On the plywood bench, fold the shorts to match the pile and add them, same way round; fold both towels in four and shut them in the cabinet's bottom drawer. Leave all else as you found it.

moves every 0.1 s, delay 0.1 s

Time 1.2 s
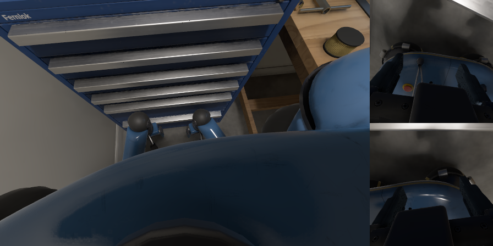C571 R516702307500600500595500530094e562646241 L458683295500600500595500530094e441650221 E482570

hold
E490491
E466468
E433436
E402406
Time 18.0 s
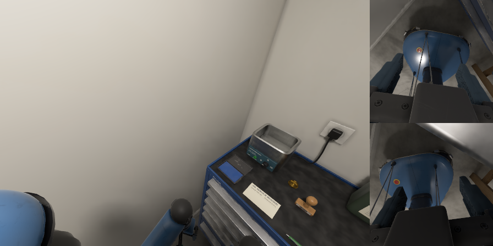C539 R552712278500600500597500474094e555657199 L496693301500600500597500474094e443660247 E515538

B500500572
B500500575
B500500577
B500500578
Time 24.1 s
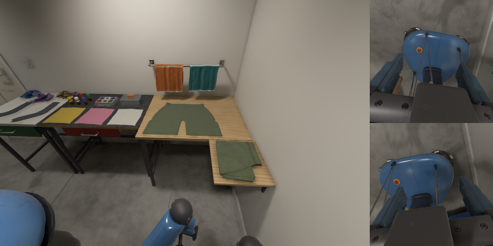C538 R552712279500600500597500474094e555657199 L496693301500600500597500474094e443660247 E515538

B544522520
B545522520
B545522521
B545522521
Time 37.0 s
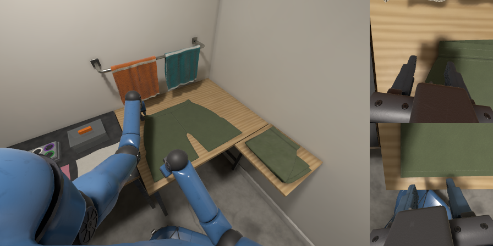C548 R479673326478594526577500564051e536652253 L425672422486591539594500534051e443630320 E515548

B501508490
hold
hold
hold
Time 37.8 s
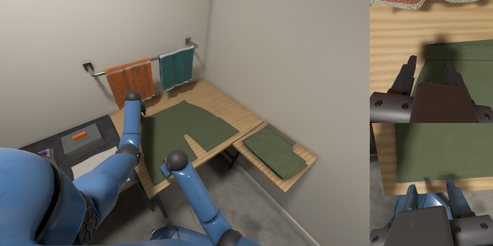C548 R479673326478594526577500564051e535652253 L424671422486591540594500534051e442631320 E515548

hold
hold
E508503
E525510
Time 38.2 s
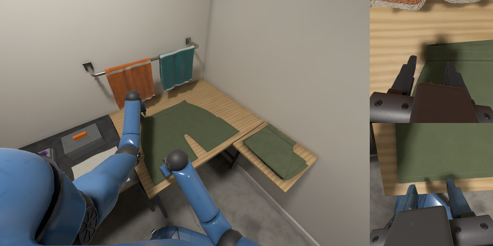C548 R479673326478594526577500564051e535652253 L424671422486591540594500534051e442631320 E515548

E540516
E540516
hold
hold
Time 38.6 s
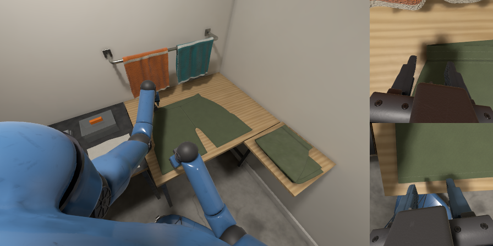C551 R492672329482594529585500553051e538651249 L451670431491591541598500521051e455629327 E523551

hold
hold
hold
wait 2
R496502500500498500500 L500502501
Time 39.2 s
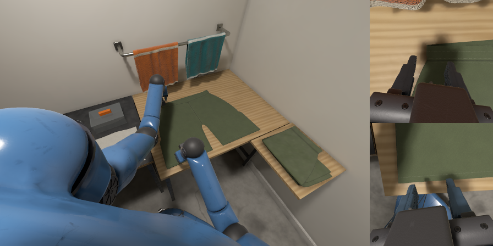C552 R496671329483594530587500550051e539650247 L459670433493591541599500517051e459629329 E525552

R492504501500495500500 L501504502500499500500
R487506501501492500500 L501506503500498500500
R482509502501489501500 L501509505
R479511502500487501500 L502511506500498500500
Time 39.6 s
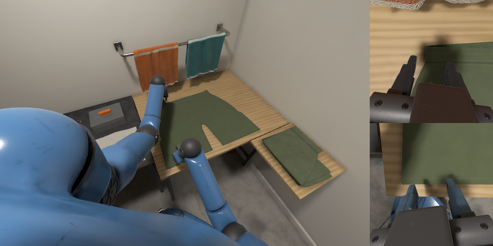C552 R492674330480594529582500558051e538650248 L459672434492591541598500518051e459628330 E525552

R477511503501486501500 L502512507500497500500
R476512502501485501500 L502512507501498500500
R476512501501485501500 L502512506501498500500
R478511502501487501500 L502510506500498500500
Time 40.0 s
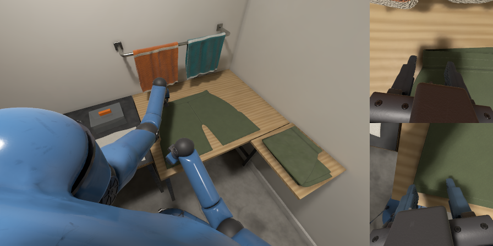C552 R481680331473593524567500574051e535649250 L460678437491591541598500522051e460626332 E525552

R481510502501488501500 L501509506500498500500
R486507501500491501500 L501507504500498500500
R491504500500494500500 L501504502
R496502500
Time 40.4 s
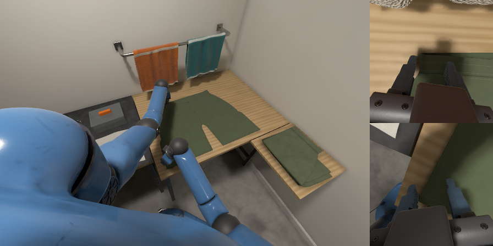C552 R474683331468593520554500584051e533647253 L461682439490591541597500525051e461622335 E525552

R499500500
L500500500
hold
hold
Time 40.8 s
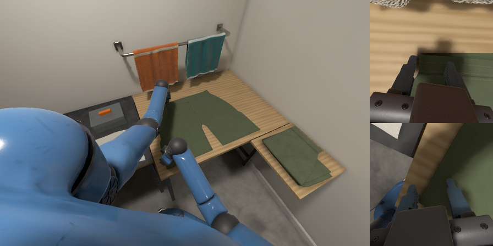C552 R473684332468593520553500585051e532647253 L461682439490591541597500525051e461622336 E525552

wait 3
L499499500
hold
L500499500
hold
hold
R500501499 L500501500
R500503499 L500504500500499500500
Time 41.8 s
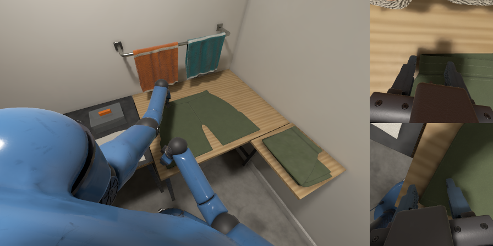C552 R473684331468593520553500585051e532647253 L461682440490591541597500525051e461622336 E525552

R501505499 L500506500
R501507500 L500508500500499500500
R501509500500501501500 L499509501
R501509499 L499510501500499500500
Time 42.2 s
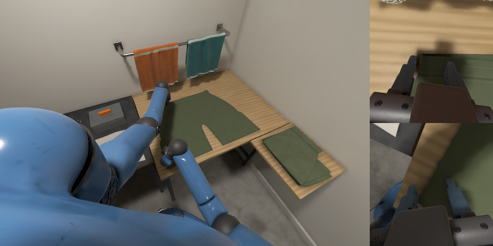C552 R473686331469593520553500585051e533647253 L461685440489591541597500526051e461621337 E525552

R502508498 L500510500
R501507499 L500508500500499500500
R501505499 L500506501
R500503499500501500500 L500504501501499500500
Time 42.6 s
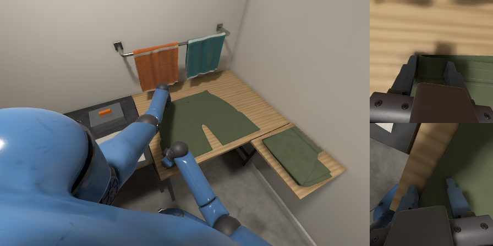C552 R474690331468593520554500584051e533648251 L461689440489591540596500527051e461619338 E525552

R500502500500501500497
R500501500500500499509
hold
hold
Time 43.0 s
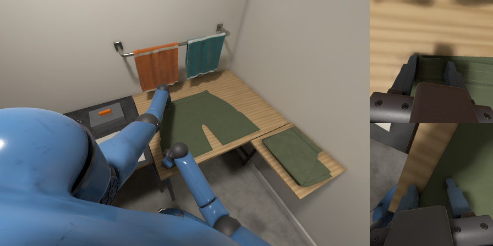C552 R474691331469593520554500584051e533648252 L461690440488590541596500528051e461618339 E525552

hold
hold
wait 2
R500501500 L500502500
R500502500500500501494 L500503500499500500495
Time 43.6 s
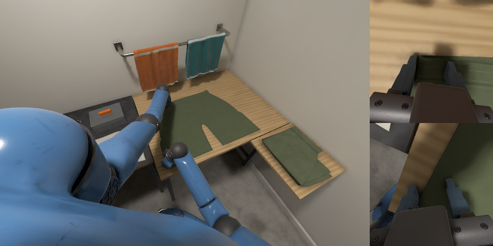C552 R474691331469593520554500584050e533648251 L461690440488590541596499528051e461618339 E525552

hold
hold
R500503500 L499503500500500501500
hold
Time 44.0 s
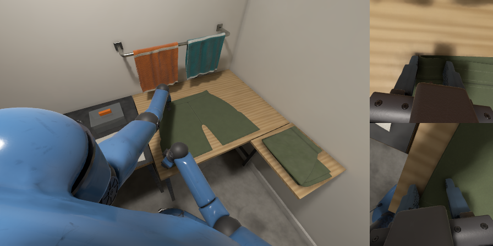C552 R474691331468592521554500584044e534648251 L461690441489591541596499528046e461617340 E525552

hold
hold
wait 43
R500502499499500500496 L499503499500500500493
hold
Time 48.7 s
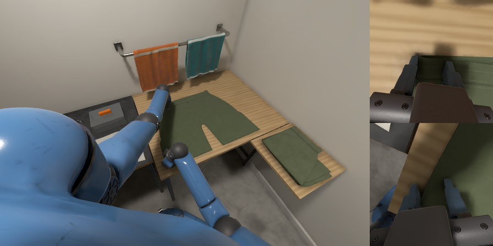C552 R474691331468592521554499584044e534648251 L461690441489590541596499528046e461617340 E525552

R499503500499500500496 L499503499499500501500
hold
R500502499
L498503500
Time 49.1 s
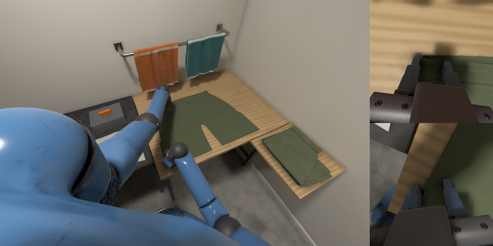C552 R474691331468593521554499584041e533648252 L461690441489590541596500528039e461618339 E525552

R499503499499500500494 L498503500500500500496
hold
R500502499
L499503499499499501500
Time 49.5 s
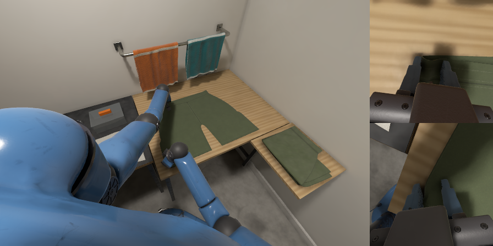C552 R474691331468593521554499584035e533648252 L461690441489590542596499528035e461618339 E525552

R499503500499500500496 L499503499499499501495
hold
hold
hold
